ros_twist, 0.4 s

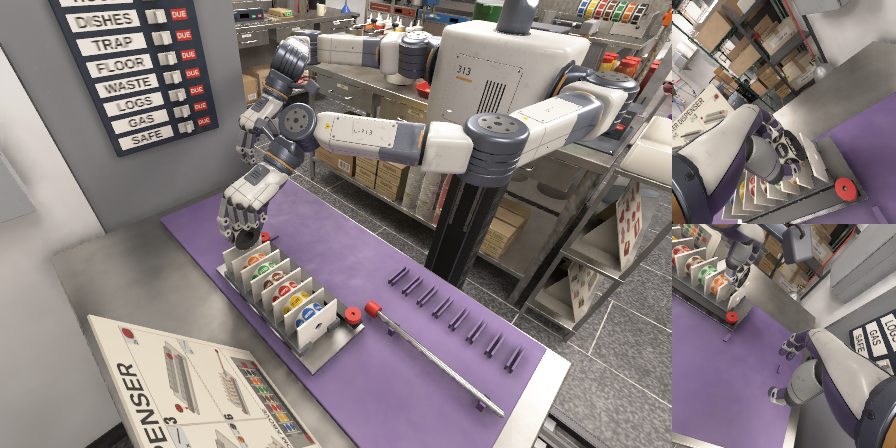R 542 -305 166, 1 0 -100, 100 -1 1, 53, tips 15 13 124, 24 81 126, 6 81 125, -10 41 66, -21 39 60. L 714 -131 141, 20 0 -98, -98 -1 -20, 35, tips 16 -12 124, 14 -78 125, 6 -45 62, -10 -43 55, -22 -42 51. Base. Camera 930 323 568, -55 -53 -65, -71 70 4

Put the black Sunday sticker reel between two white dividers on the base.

right_twist: {linear: {x: 0.000, y: 0.000, z: 0.000}, angular: {x: 0.00, y: 0.00, z: 0.00}}
right_gripper: {position: 0.031}
right_thumb: {thumb_x: 0.000, thumb_y: 0.023, thumb_z: 0.000}
right_index: {index_x: 0.000, index_y: -0.023, index_z: 0.000}
right_middle: {middle_x: 0.000, middle_y: -0.023, middle_z: 0.000}
right_ring: {ring_x: 0.000, ring_y: 0.000, ring_z: 0.000}
right_little: {little_x: 0.000, little_y: 0.000, little_z: 0.000}
left_twist: {linear: {x: 0.000, y: 0.000, z: -0.024}, angular: {x: 0.00, y: 0.00, z: 0.00}}
left_gripper: {position: 0.019}
left_thumb: {thumb_x: 0.000, thumb_y: 0.000, thumb_z: 0.000}
left_index: {index_x: 0.000, index_y: 0.000, index_z: 0.000}
left_middle: {middle_x: 0.000, middle_y: 0.000, middle_z: 0.000}
left_ring: {ring_x: 0.000, ring_y: 0.000, ring_z: 0.000}
left_little: {little_x: 0.000, little_y: 0.000, little_z: 0.000}
cmd_vel: {linear: {x: 0.000, y: 0.000}, angular: {z: 0.000}}
